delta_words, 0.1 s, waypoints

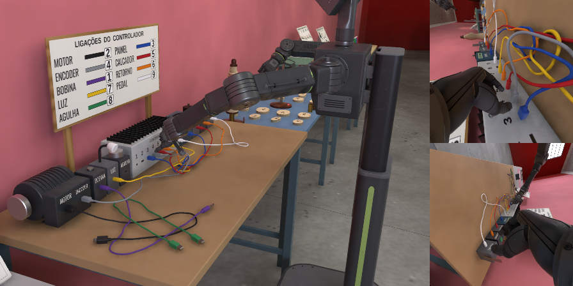R 230 428 2124, -55 81 17, -29 0 -96, 14, tips 12 21 104, 13 58 105, 6 36 62, -8 34 55, -18 33 50. L -190 578 1586, -67 67 32, -41 3 -91, 16, tips 13 -19 104, 13 -59 105, 5 -36 62, -9 -34 55, -18 -33 50. Base. Camera 652, 1 33 94, 100 -2 0

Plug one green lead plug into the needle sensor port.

R up 1 near 1 tipaway 0 open 1t500500500i500499500m500500500r500500500l501500499 L right 52 up 50 near 45 tipaway 0 open 1t500499500i500500500m500500499r500500501l500500500 B500499500
